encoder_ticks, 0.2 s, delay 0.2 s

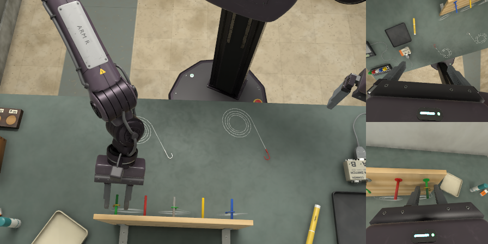R joints 98 23 -118 85 -34 -26 119, 685 -55 200, 71 15 -69, 39 -90 20, 36. L joints 7 141 15 117 -80 55 126, 360 336 468, 0 0 -100, 0 -100 0, 110. Torso joints 796. Camera 700 132 1028, -31 -15 -94, -43 90 0
3159,2312,703,3017,1656,1750,3401,36,2127,3655,2219,3379,1143,2670,3486,110,796

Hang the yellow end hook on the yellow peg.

3155,2310,702,3010,1661,1753,3397,0,2127,3655,2219,3379,1143,2670,3486,110,796
